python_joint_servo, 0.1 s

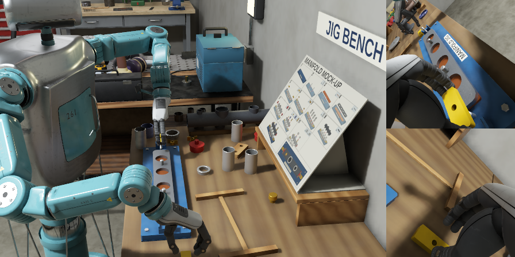R joints 47 43 -25 82 56 -69 -8, 594 -346 48, 0 0 -100, 93 36 0, 34, tips 15 22 124, 21 71 125, 4 71 125. L joints 98 62 -107 134 74 -41 5, 360 142 79, 1 0 -100, -35 94 0, 61, tips 15 -10 124, 21 -85 126, 4 -86 125. Torso joints 307. Base. Camera 809 -1063 713, -24 87 -43, 97 26 -1
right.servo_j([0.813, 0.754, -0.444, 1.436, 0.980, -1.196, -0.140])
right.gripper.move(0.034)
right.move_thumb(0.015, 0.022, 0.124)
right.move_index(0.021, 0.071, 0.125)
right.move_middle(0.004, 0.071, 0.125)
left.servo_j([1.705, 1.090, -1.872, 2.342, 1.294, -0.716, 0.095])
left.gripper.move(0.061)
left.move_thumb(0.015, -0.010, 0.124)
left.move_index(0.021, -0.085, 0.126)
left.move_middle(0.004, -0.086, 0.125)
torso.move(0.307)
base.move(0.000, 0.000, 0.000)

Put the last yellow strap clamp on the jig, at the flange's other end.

right.move_thumb(0.015, 0.023, 0.124)
left.servo_j([1.697, 1.088, -1.875, 2.339, 1.284, -0.711, 0.097])
left.gripper.move(0.046)
left.move_thumb(0.016, -0.031, 0.121)
left.move_index(0.020, -0.071, 0.124)
left.move_middle(0.004, -0.079, 0.124)
